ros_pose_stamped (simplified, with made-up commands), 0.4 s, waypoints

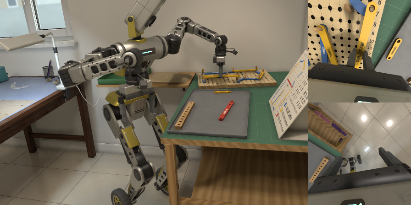R 490 -310 163, 0 0 -100, 0 -100 0, 110. L 154 504 74, 0 0 -100, 64 -76 0, 20. Base. Camera 1343 -819 564, -78 53 -34, 59 80 -9
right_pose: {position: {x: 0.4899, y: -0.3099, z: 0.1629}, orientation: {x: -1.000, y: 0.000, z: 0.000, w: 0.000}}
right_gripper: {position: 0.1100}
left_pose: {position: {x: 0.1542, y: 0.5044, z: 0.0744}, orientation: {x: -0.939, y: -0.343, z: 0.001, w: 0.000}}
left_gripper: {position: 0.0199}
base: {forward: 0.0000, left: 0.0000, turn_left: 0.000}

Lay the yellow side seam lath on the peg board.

left_pose: {position: {x: 0.1541, y: 0.5040, z: 0.0483}, orientation: {x: -0.939, y: -0.343, z: 0.001, w: 0.000}}
left_gripper: {position: 0.0000}
base: {forward: -0.0001, left: 0.0000, turn_left: 0.000}
